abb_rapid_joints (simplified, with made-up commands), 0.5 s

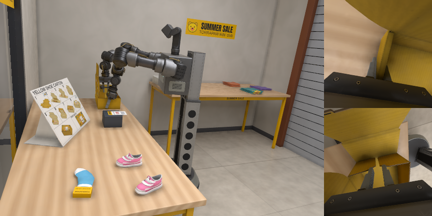R joints 104 26 -114 89 -69 19 53, 556 -211 86, -6 9 -99, -98 -18 4, 24. L joints 100 -2 -119 96 -64 -8 18, 530 35 23, 28 5 -96, 19 -98 0, 10. Torso joints 652. Base. Camera 420 1877 550, -16 -95 -27, -99 14 9
T_ROB_R: MoveAbsJ [103.8,26.2,-114.4,89.4,-68.8,18.5,52.9], v10, fine, tool0;
T_ROB_R: g_MoveTo 23.8;
T_ROB_L: MoveAbsJ [100.3,-1.7,-119.4,95.9,-64.4,-8.2,17.6], v10, fine, tool0;
T_ROB_L: g_MoveTo 9.6;
Set_torso [652.4];
Set_base [0.0,0.0,0.0];

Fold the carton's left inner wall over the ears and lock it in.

T_ROB_R: MoveAbsJ [109.7,27.7,-114.8,90.6,-70.3,21.5,45.0], v100, fine, tool0;
T_ROB_R: g_MoveTo 61.7;
T_ROB_L: MoveAbsJ [99.2,-2.4,-120.7,95.5,-64.1,-10.7,18.0], v20, fine, tool0;
T_ROB_L: g_MoveTo 8.2;
Set_torso [651.2];
Set_base [-0.1,0.0,0.0];
